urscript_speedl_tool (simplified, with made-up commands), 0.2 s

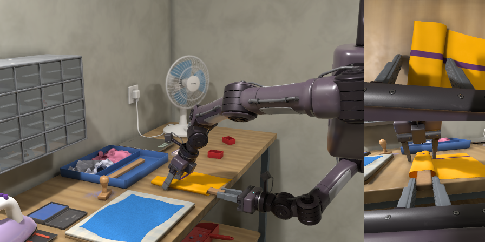R 132 575 1309, -88 0 48, 48 0 88, 27. L -41 568 1395, -43 87 22, 46 0 89, 74. Base. Camera 1405, 0 24 97, 100 1 0

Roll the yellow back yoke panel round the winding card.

right: speedl(in_tool([-0.004, -0.004, 0.001, 0.00, 0.00, 0.00]), a=5)
right: rq_move(207)
left: speedl(in_tool([0.000, 0.000, 0.000, 0.02, 0.04, 0.01]), a=5)
left: rq_move(92)
set_base([0.000, 0.000, 0.00])
